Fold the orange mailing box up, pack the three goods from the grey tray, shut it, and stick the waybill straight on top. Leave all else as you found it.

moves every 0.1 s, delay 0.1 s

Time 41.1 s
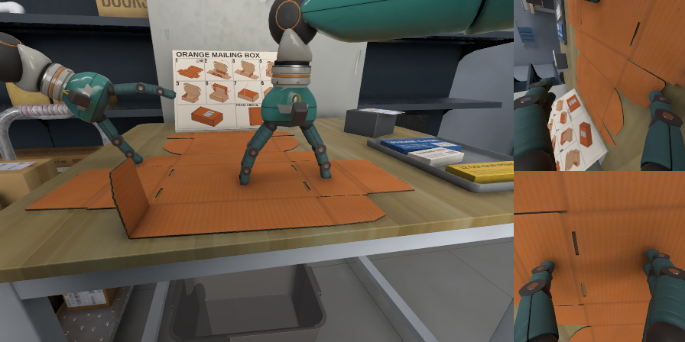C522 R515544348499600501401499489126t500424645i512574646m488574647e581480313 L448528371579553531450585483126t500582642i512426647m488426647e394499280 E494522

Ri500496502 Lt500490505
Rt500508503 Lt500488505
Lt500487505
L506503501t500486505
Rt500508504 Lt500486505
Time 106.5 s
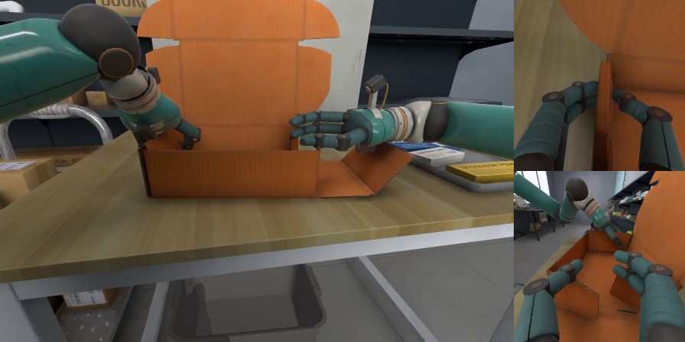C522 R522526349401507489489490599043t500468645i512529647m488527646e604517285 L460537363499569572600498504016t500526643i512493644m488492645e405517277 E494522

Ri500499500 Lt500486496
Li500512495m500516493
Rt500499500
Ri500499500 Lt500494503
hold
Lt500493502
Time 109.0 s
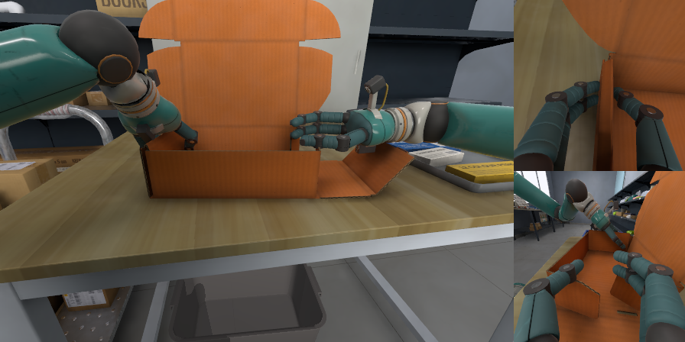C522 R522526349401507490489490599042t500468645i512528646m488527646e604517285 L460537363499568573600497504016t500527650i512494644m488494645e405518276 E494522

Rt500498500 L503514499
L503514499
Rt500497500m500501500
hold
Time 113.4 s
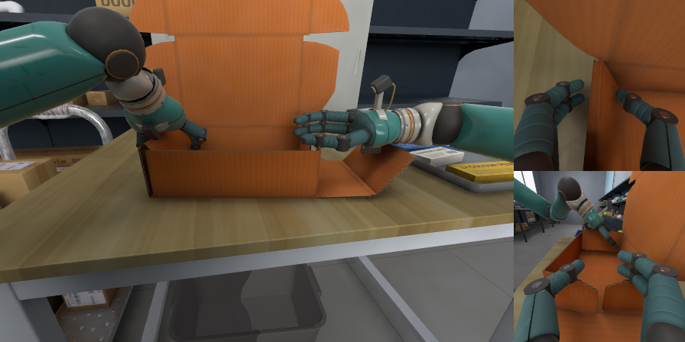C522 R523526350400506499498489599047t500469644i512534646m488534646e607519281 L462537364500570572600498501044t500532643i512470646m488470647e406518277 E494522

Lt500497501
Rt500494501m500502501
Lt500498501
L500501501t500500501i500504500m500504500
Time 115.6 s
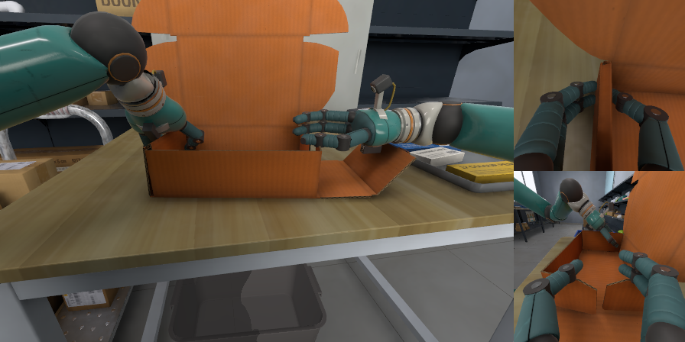C522 R523526350400507499498489599052t500467645i512536647m488537647e607519281 L461538365500570572600498501009t500517641i512491644m488490645e407517277 E494522

Lt500492498i500514495m500519493
L503500500500500496500t500490497i500514494m500519492
L503500500500500492500
L503499499500501490500i500512495m500518492
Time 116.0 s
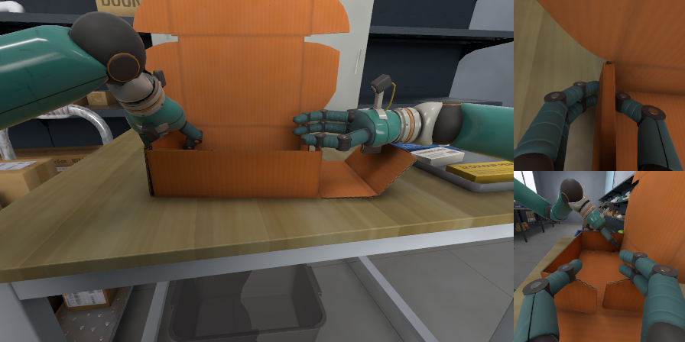C522 R523526350400507499498489599053t500466645i512536647m488537647e607519281 L461538365501570572600497501007t500517643i512494644m488492646e406518277 E494522

L503499499500501490500e493502493
L503499499500501491500t500488495
L503499500500500492500
L503499500500500494500
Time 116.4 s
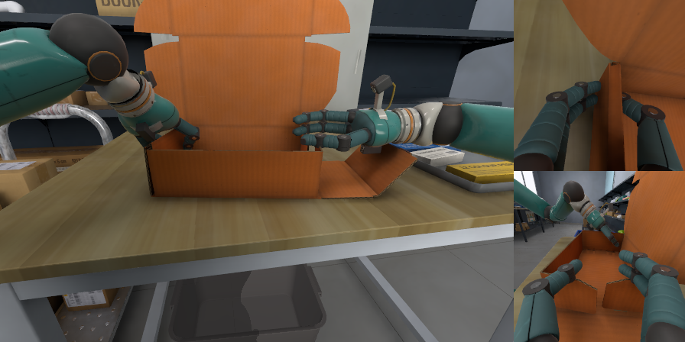C522 R523526350400507499498488599053t500466645i512536647m488537647e607519281 L461538365510569572599484501007t500518644i512495644m488492646e404519274 E494522

hold
hold
hold
hold
L505501498500501506500t500489496i500508496m500516493
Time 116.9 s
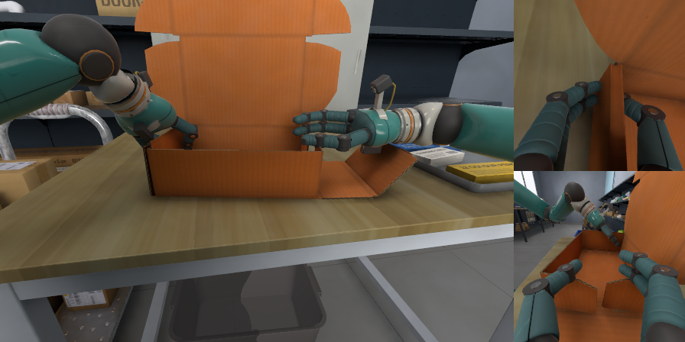C522 R523526350400507499498488599053t500466645i512536647m488537647e607519281 L461538365513569572598480501007t500518644i512495644m488492646e403519273 E494522

L505503497500501512500t500490496i500507496
L505505498500501514500t500491497i500507497
L505507499500501514500t500492497
L504509499500501512500m500514493
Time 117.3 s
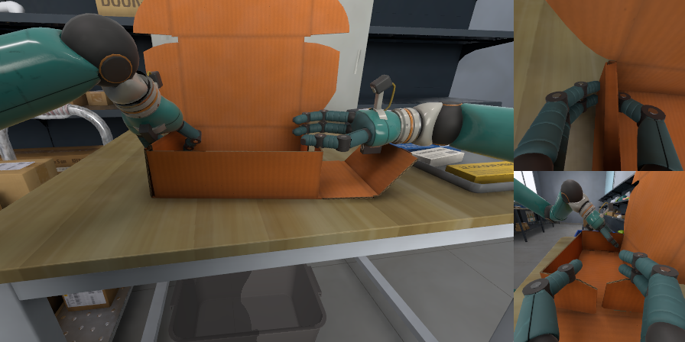C522 R523526350400507499498488599053t500466645i512536647m488537647e607519281 L461538365502569572600497500007t500518643i512494645m488493646e405518276 E494522

L504512499499500510500t500493498m500513494
L503514499498500508500e505499505
L503515499498500506500e504500503
L503516499e503502500
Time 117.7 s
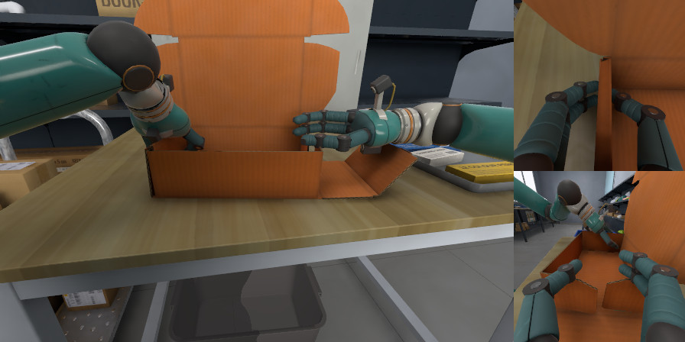C522 R523526350400507499498488599053t500466645i512536647m488537647e607519281 L461539365492568572599511500007t500518644i512493645m488494645e408516280 E494522

L503517499499500502500t500491496i500507496m500509496
L503518499
L503519499
hold
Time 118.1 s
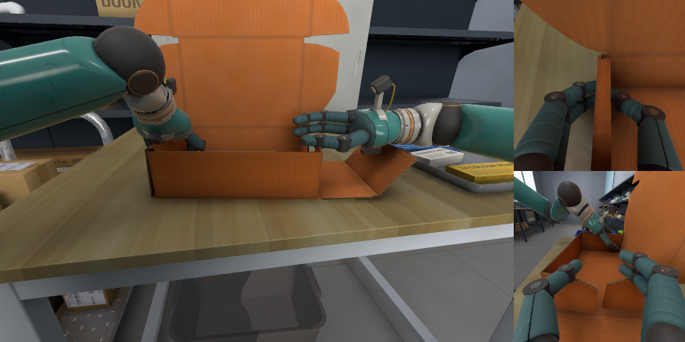C522 R523526350400507499498488599053t500466645i512536647m488537647e607519281 L461540365492569572599512500008t500518643i512492645m488493645e409516280 E494522

Lt500492497i500509497
hold
hold
L502519499501500502500
hold
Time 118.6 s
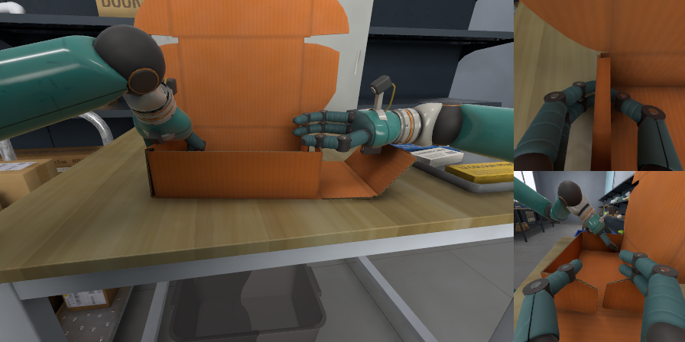C522 R523526350400507499498488599053t500466645i512536647m488537647e607519281 L461541365492570571599512500008t500517643i512492645m488493646e409516280 E494522

L502521499
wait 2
L502521500t500496499i500505498m500505498
Lt500501500i500501500m500501500
Lt500502500i500499500m500499500
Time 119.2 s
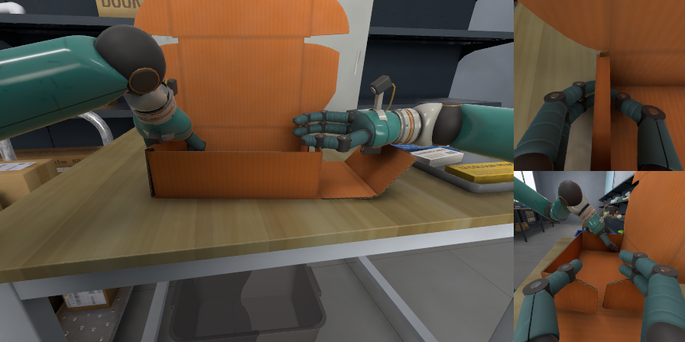C522 R523526350400507499498488599053t500466645i512536647m488537647e607519281 L461541365492570571599512499008t500517643i512492645m488493646e409516280 E494522

L502520500t500503500i500498500m500498500
Lt500504500i500497499m500497499
L501519501504499502500t500509501i500488500m500488500
Lt500511502i500481500m500479500
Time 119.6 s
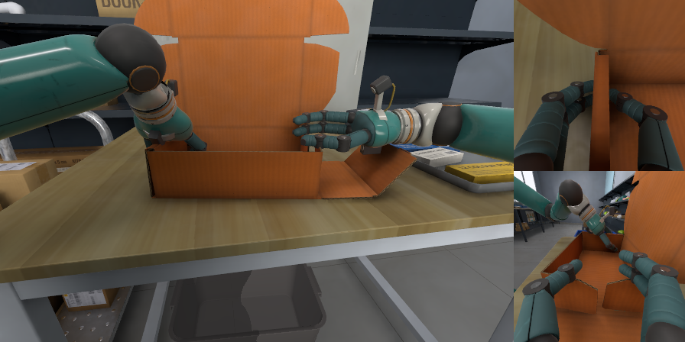C522 R523526350400507499498488599053t500466645i512536647m488537647e607519281 L462542365493572569599512498016t500521643i512488646m488489646e409516281 E494522

L501518501t500508502i500484501m500483501
Lt500502501i500492500m500491500
Li500498500
Lt500499500
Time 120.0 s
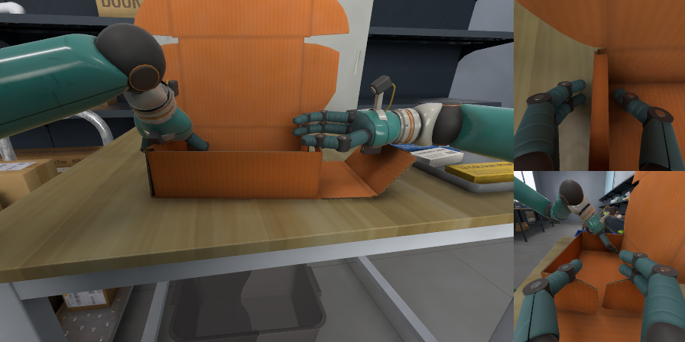C522 R523526350400507499498488599053t500466645i512536647m488537647e607519281 L462542364493572569599512497041t500530645i512472646m488472647e409516281 E494522

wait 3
L501513501
L501506501505498500500
L502498501506498499500
L502490501505498498500
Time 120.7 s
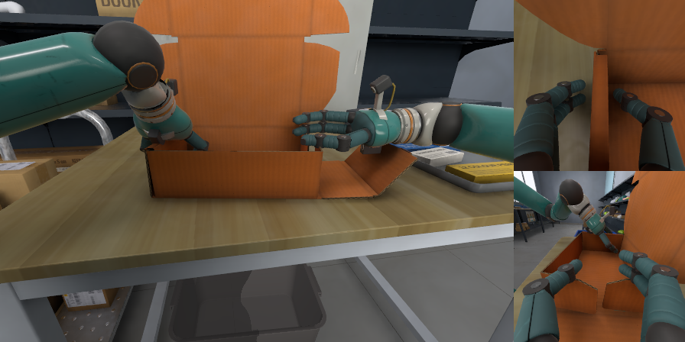C522 R523526350400506499498489599053t500466645i512536647m488537647e607519281 L462541364494572569599510498040t500529645i512472646m488472646e409516280 E494522

L502488501
hold
L500499500502499500500
hold
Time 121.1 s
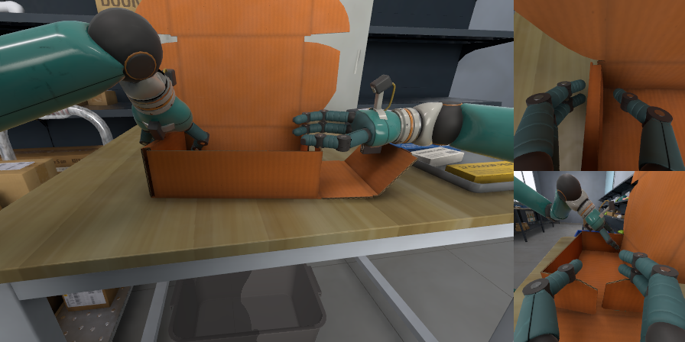C522 R523526350400507499498488599053t500466645i512536647m488536647e607519281 L463537364494570571600509500040t500529645i512472646m488472646e409516280 E494522

L500501501
hold
hold
R502497495t500496500i500501499m500501499 L500480500e498489507
R504485491499500499500t500493501i500504500m500504500 L500460499498500499500e499480514
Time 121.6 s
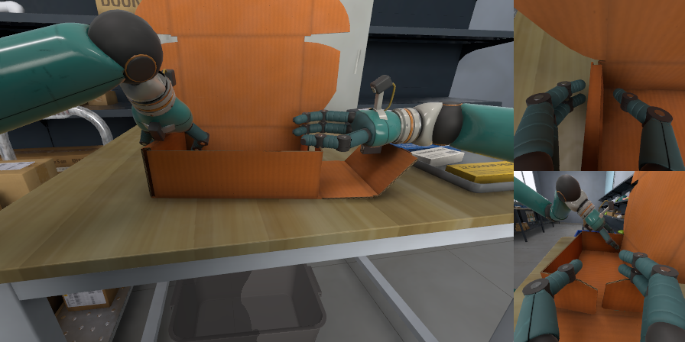C522 R523526350400507499498488599053t500466645i512536647m488536647e607519281 L463537364494569572600509500040t500529645i512472646m488472646e409516280 E494522

R510472491497502499500t500491500i500507500m500506500 L501453497489499495500e505473521
R518468493493505498500t500492500i500507500m500507500 L503461493480500493500e511471523
R531480497484510495500e534471484 L509473490479509498500
R542492502476515492500e536469478 L515486489483519505500
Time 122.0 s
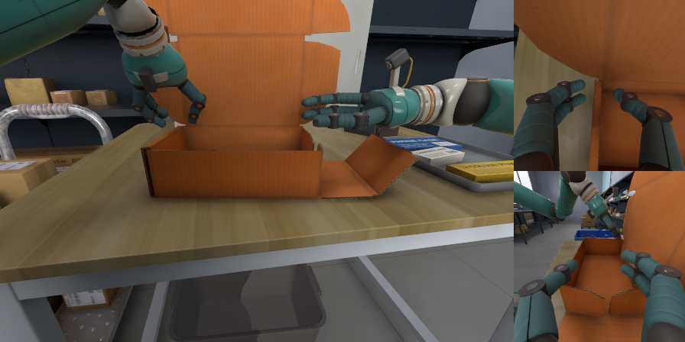C522 R529515346401510503503497600068t500457646i512542647m488542647e620510275 L464519362499582558600502498040t500529645i512472646m488472646e412503289 E494522

R547499503471517491500e533468476 L519495489487524509500
R547500503471517491500 L521497490488526510500
R544504505471518492500 L522498490488526510500e512476513
R539508508471519494500e515470487 L522498490488526510500e512470514
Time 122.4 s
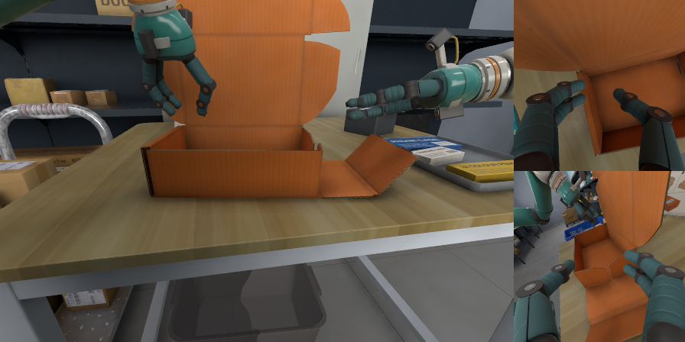C522 R547514348405526518526530592071t500455646i512544646m488544647e630498268 L471516357505591541594510466040t500529645i512472646m488472646e415497294 E494522

R531512508470520500500e509484490 L522498490488526510500e513467514
R525515508470521506500e505496490 L522500489489525510500e515468513
R521518510470523508500e504497492 L519505491490523509500e516475510
R518519511470523508500e502498495 L516513493491519507500e517487507
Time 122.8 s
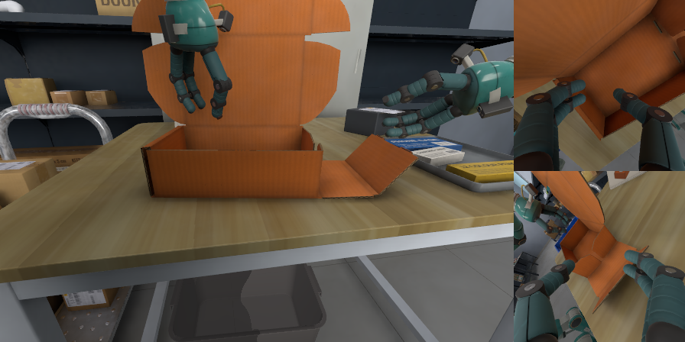C522 R561519351413538530549564559071t500455646i512544646m488544647e635490263 L480516352503597523572513432040t500529645i512472646m488472646e421484299 E494522

R515520510470523508500e501498499 L509529496495511504500
R510521509472521508500e501495500 L503542499
R495524507481514505500 L500550500
R477524504492506502500 L499549500
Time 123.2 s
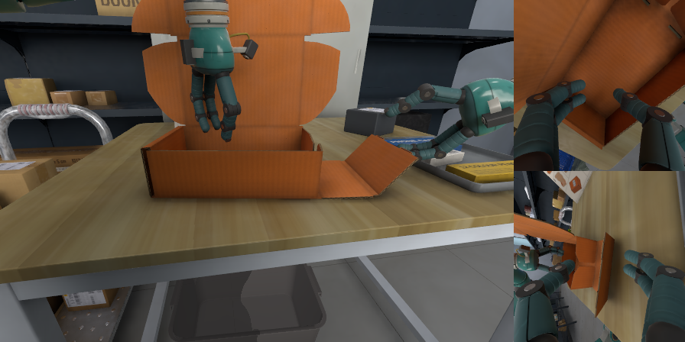C522 R568529356420544541550586504071t500455646i512544646m488544647e635489263 L484530350500599514557512419040t500529645i512472646m488472646e425487300 E494522

R463518502498502500500 L499541500
R458507500 L500531500500500500500
R467492499500500502500 L500517500
R478479500500500504500m500503500
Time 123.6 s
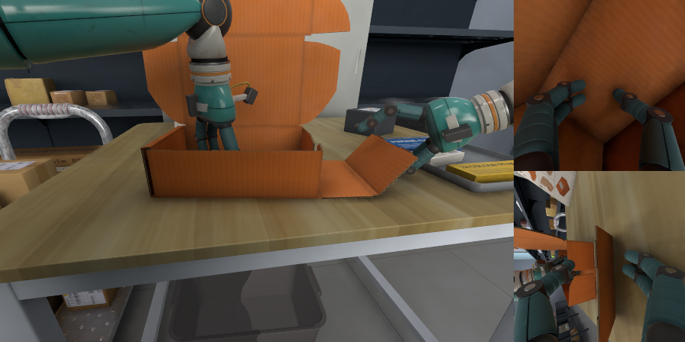C522 R553534357421545542550587500071t500455646i512544646m488543647e632491269 L485543350500599514557511419037t500527644i512472646m488472646e425493299 E494522

R483469502500500506500m500501500 Lt500503502
R480465501500500507500 Lt500505503
R473466501500499509500m500496500
R467473500500499512500m500493501 Lt500506504
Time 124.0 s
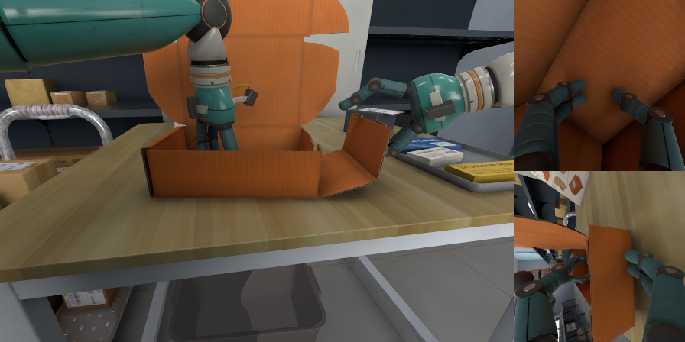C522 R545521357418539543543590500074t500455646i512544646m488549646e632487271 L485543350501599513557510418036t500526643i512472646m488472646e425493299 E494522

R464482500500499514500m500495501 Lt500507504
R470489500500500514500 Lt500507504
R499501501499500510500
R530512502499500506500m500502501 Lt500508503
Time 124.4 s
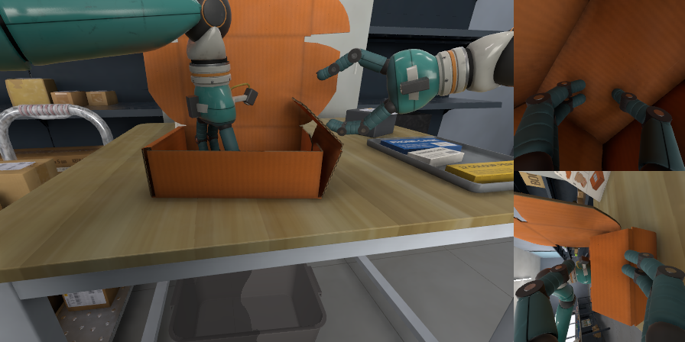C522 R533513357413525542528596500070t500455646i512544646m488541646e629493273 L485543350501599513557510418037t500527645i512472646m488472646e425493299 E494522

R546517502500500503500 Lt500508503
R548518502m500505500
R544520502e501517482 Lt500509503
R536523502 L499514501
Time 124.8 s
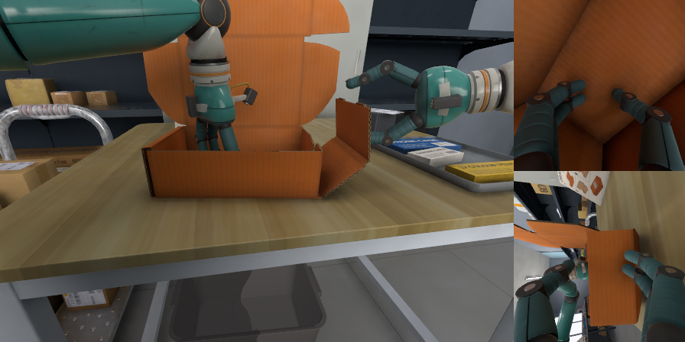C522 R549518357412521542523597500071t500455646i512544646m488543647e631501264 L485543350501599513557510418038t500527645i512472646m488472646e425493299 E494522

R518530502500500499500 Lt500509503
R497533502 Lt500510503
R475525502500500499500
R465511502
